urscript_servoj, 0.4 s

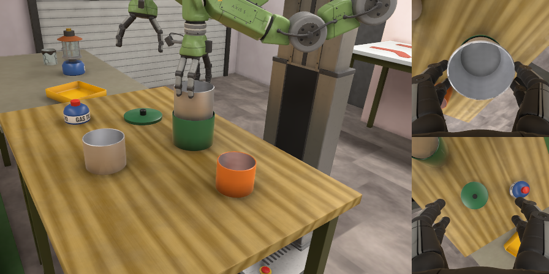R joints 31 -42 85 80 129 154 125, 398 -323 255, 22 13 -97, 82 -56 11, 119, tips 18 -68 147, 18 67 147, -18 67 147, -18 -67 147. L joints -42 -20 71 62 60 -148 130, 372 -62 182, -1 0 -100, -88 -47 0, 107, tips 19 63 148, 18 -60 147, -18 -61 147, -18 62 147. Torso joints 802. Camera 970 698 490, -59 -68 -44, -77 64 4
servoj([0.5360, -0.7301, 1.4762, 1.3997, 2.2490, 2.6849, 2.1738]) # right
rq_move(14) # right
set_thumb([0.018, -0.068, 0.147]) # right
set_index([0.018, 0.067, 0.147]) # right
set_middle([-0.018, 0.067, 0.147]) # right
set_ring([-0.018, -0.067, 0.147]) # right
servoj([-0.7254, -0.3578, 1.2413, 1.0780, 1.0499, -2.5813, 2.2658]) # left
rq_move(38) # left
set_thumb([0.019, 0.063, 0.148]) # left
set_index([0.018, -0.060, 0.147]) # left
set_middle([-0.018, -0.061, 0.147]) # left
set_ring([-0.018, 0.062, 0.147]) # left
set_torso([0.802])

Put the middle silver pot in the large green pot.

servoj([0.5358, -0.7430, 1.5098, 1.3796, 2.2465, 2.6878, 2.1717]) # right
rq_move(15) # right
set_index([0.018, 0.068, 0.147]) # right
set_middle([-0.018, 0.068, 0.147]) # right
set_ring([-0.018, -0.068, 0.147]) # right
servoj([-0.7246, -0.3437, 1.1237, 1.0815, 0.8906, -2.3715, 2.1054]) # left
rq_move(68) # left
set_thumb([0.018, 0.054, 0.149]) # left
set_index([0.018, -0.044, 0.149]) # left
set_middle([-0.018, -0.044, 0.149]) # left
set_ring([-0.018, 0.041, 0.150]) # left
set_torso([0.797])
